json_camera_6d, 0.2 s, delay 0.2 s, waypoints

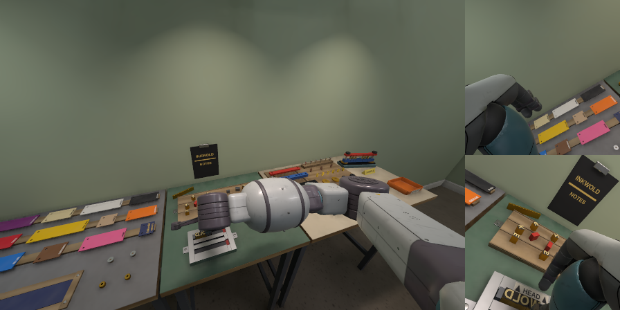R -95 276 603, -2 86 51, -18 -51 84, 10, tips 22 36 153, 23 81 154, 9 54 90. L -508 17 217, 0 88 48, 35 45 -82, 119, tips 22 14 152, 30 -130 154, 6 -130 154. Camera 597, 0 -88 -48
{"right": {"position": [-0.095, 0.276, 0.603], "rotation": [-0.983, 0.077, -0.168, -0.184, -0.509, 0.841], "gripper": 0.010, "thumb": [0.022, 0.036, 0.153], "index": [0.023, 0.081, 0.154], "middle": [0.009, 0.054, 0.090]}, "left": {"position": [-0.508, 0.017, 0.217], "rotation": [0.935, -0.169, 0.311, 0.354, 0.450, -0.820], "gripper": 0.119, "thumb": [0.022, 0.014, 0.152], "index": [0.030, -0.130, 0.154], "middle": [0.006, -0.130, 0.154]}}

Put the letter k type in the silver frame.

{"right": {"position": [-0.126, 0.248, 0.626], "rotation": [-0.766, 0.303, -0.567, -0.642, -0.405, 0.651], "gripper": 0.013, "thumb": [0.022, 0.035, 0.153], "index": [0.023, 0.081, 0.154], "middle": [0.009, 0.054, 0.093]}, "left": {"position": [-0.507, 0.017, 0.217], "rotation": [0.935, -0.171, 0.310, 0.354, 0.451, -0.819], "gripper": 0.119, "thumb": [0.022, 0.014, 0.152], "index": [0.030, -0.130, 0.154], "middle": [0.006, -0.130, 0.154]}}
